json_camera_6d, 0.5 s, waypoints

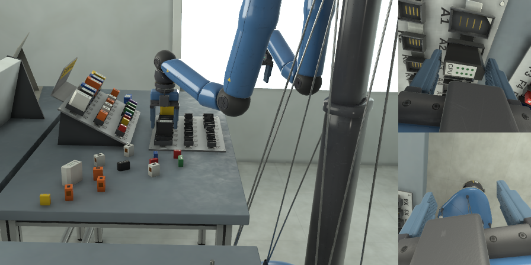R 235 -222 1947, -13 86 50, 92 -9 39, 94. L -121 -28 1624, -4 94 34, -100 -3 -4, 68. Base. Camera 588, 4 -94 -34
{"right": {"position": [0.235, -0.222, 1.947], "rotation": [-0.374, -0.508, 0.776, 0.918, -0.087, 0.386], "gripper": 0.094}, "left": {"position": [-0.121, -0.028, 1.624], "rotation": [0.028, 0.342, -0.939, -0.999, -0.029, -0.040], "gripper": 0.068}, "base": [0.000, 0.000, 0.000]}

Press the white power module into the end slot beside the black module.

{"right": {"position": [0.235, -0.222, 1.947], "rotation": [-0.383, -0.507, 0.772, 0.915, -0.092, 0.393], "gripper": 0.094}, "left": {"position": [-0.126, -0.055, 1.604], "rotation": [0.017, 0.342, -0.940, -0.999, -0.028, -0.029], "gripper": 0.072}, "base": [0.000, 0.000, 0.000]}
